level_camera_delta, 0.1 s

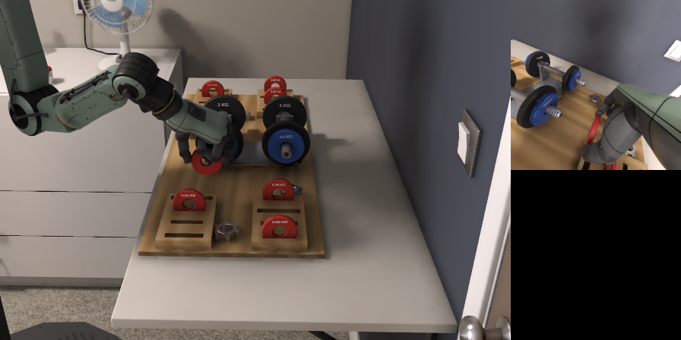R -99 611 1174, 0 95 31, 100 1 -2, 42, tips 18 13 149, 19 95 150, 8 54 76, -13 51 68. Base. Camera 738, 0 48 88, 100 -1 0

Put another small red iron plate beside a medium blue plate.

R510517545501500499485t503532495i504469494m500500500r500501500 B500500500
